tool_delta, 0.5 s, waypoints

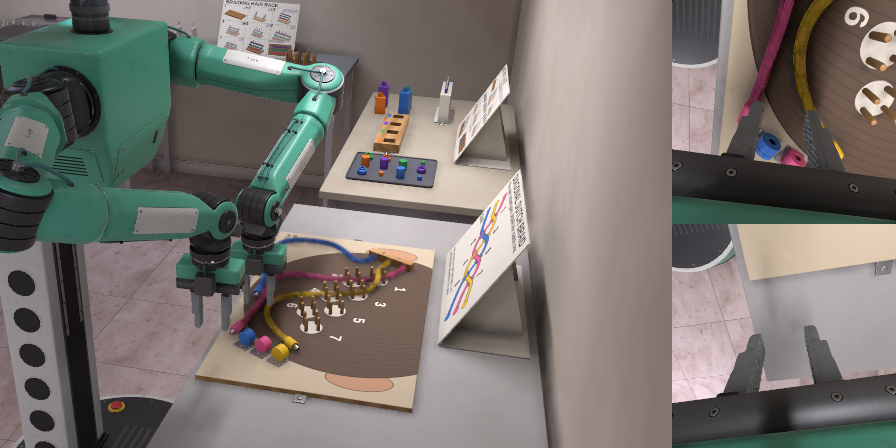R -187 731 1132, 0 100 0, 99 0 -15, 38. L -126 814 1357, 1 100 0, 99 -1 -11, 38. Base. Camera 882, 2 42 91, 100 -5 0

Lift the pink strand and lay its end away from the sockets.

R500500500 L470463499500500530500 B500500500
